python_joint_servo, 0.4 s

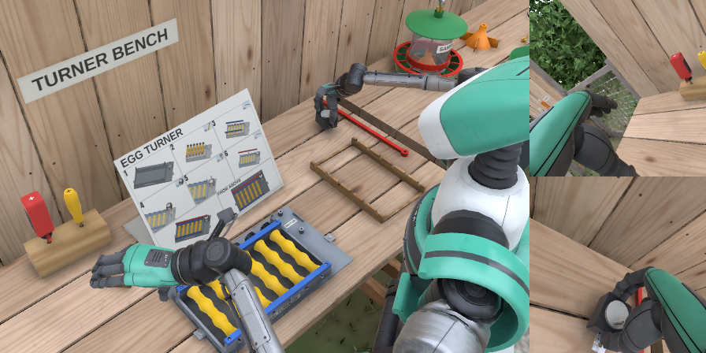R joints -1 73 -8 81 47 -48 48, 443 -621 57, 0 0 -100, 75 -66 0, 50, tips 15 12 124, 24 78 126, 7 78 125, -9 40 62, -20 39 56. L joints 102 78 -97 124 -144 61 -109, 537 302 321, 42 8 -90, -89 -15 -43, 96, tips 15 12 123, 21 -106 124, 4 -106 125, -13 -107 122, -28 -104 102. Torso joints 357. Base. Camera 127 743 1123, 26 -67 -70, -93 -37 1
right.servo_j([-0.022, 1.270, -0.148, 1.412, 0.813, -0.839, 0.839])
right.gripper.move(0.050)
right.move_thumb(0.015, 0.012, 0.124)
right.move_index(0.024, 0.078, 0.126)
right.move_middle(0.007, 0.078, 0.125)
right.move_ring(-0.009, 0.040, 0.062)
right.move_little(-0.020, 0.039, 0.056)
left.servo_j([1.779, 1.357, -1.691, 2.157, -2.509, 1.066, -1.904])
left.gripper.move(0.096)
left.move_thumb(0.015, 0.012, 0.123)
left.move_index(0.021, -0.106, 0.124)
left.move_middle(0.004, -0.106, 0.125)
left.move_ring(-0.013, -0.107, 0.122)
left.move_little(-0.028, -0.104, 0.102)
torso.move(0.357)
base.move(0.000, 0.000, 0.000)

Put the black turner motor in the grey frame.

right.servo_j([-0.132, 1.489, -0.023, 1.530, 1.164, -0.808, 0.561])
right.gripper.move(0.035)
right.move_thumb(0.016, 0.039, 0.119)
right.move_index(0.022, 0.063, 0.123)
right.move_middle(0.006, 0.064, 0.122)
right.move_ring(-0.010, 0.040, 0.057)
right.move_little(-0.020, 0.039, 0.053)
left.servo_j([1.781, 1.356, -1.689, 2.157, -2.506, 1.067, -1.907])
torso.move(0.356)
